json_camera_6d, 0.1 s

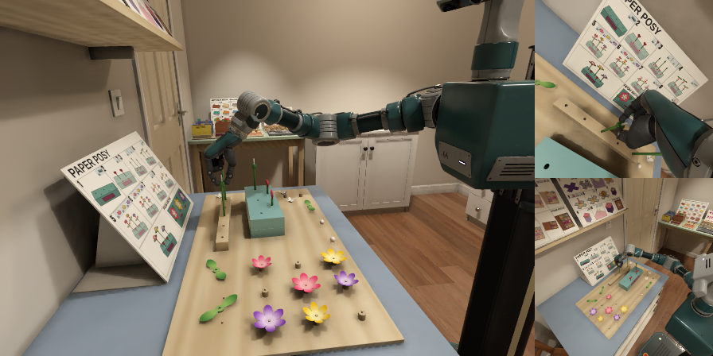R -129 8 803, 4 95 32, -98 10 -17, 4, tips 15 32 124, 16 58 125, 7 44 64, -10 41 58, -22 40 52. Base. Camera 404, -3 -95 -32
{"arm": {"position": [-0.129, 0.008, 0.803], "rotation": [0.194, 0.310, -0.931, -0.980, 0.097, -0.172], "gripper": 0.004, "thumb": [0.015, 0.032, 0.124], "index": [0.016, 0.058, 0.125], "middle": [0.007, 0.044, 0.064], "ring": [-0.010, 0.041, 0.058], "little": [-0.022, 0.040, 0.052]}, "base": [0.000, 0.000, 0.000]}

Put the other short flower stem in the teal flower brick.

{"arm": {"position": [-0.126, -0.013, 0.795], "rotation": [0.203, 0.309, -0.929, -0.979, 0.100, -0.180], "gripper": 0.000, "thumb": [0.016, 0.043, 0.120], "index": [0.018, 0.048, 0.121], "middle": [0.007, 0.044, 0.064], "ring": [-0.010, 0.041, 0.057], "little": [-0.021, 0.040, 0.052]}, "base": [0.000, 0.000, 0.000]}
